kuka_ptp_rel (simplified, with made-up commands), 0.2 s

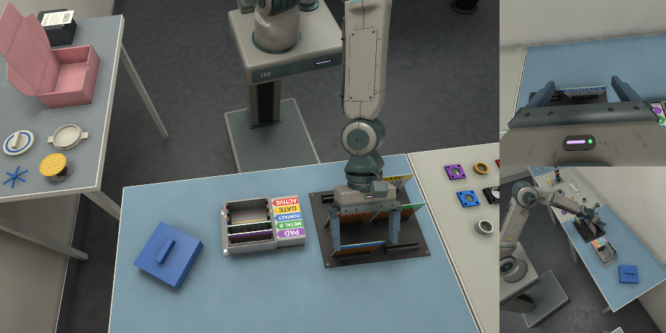R joints -13 43 -17 94 140 3 54, 772 -9 129, 72 -9 -68, -13 -99 0, 110. Torso joints 551. Camera 889 -252 777, -48 7 -88, 23 97 -5

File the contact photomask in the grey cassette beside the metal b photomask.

PTP_REL {A1 -1.53, A2 1.52, A3 -2.30, A4 0.27, A5 1.12, A6 2.28, A7 0.56}
